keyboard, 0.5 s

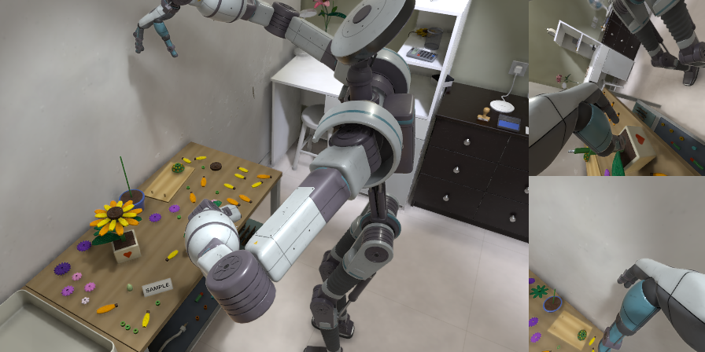R -395 638 1475, 0 100 0, -95 0 31, 119, tips 21 -14 152, 30 130 154, 6 130 155. L -158 1129 1057, -34 87 36, -73 0 -68, 15, tips 21 -33 153, 23 -82 155, 9 -54 93. Base. Camera 1271, 0 64 77, 100 0 0

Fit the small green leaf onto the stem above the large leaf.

L> a3 f80 w3
